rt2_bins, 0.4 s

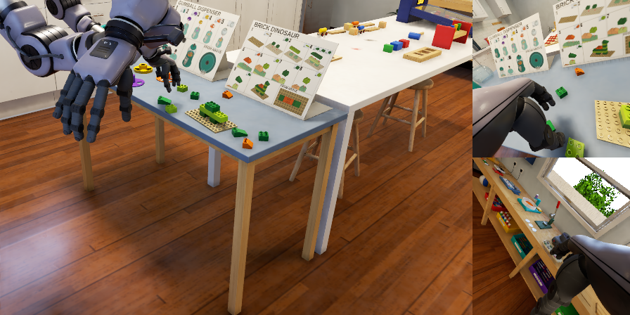R 574 -363 346, -3 -14 -99, 9 -99 13, 96, tips 15 -12 123, 26 105 124, 5 106 125, -16 106 122, -40 102 103. L 192 443 84, 25 5 -97, 18 -98 0, 52, tips 15 -13 124, 23 -80 126, 5 -80 125, -11 -40 66, -27 -38 60. Base. Camera 1041 -899 677, -34 80 -49, 90 42 6

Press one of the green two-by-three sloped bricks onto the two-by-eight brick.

0 128 128 128 128 128 128 0 128 128 128 128 128 128 128 128 128 128 128 128 128 128 128 90 135 103 126 135 168 117 128 128 128 128 128 128 128 128 128 128 128 128 128 128 128 128 128 128
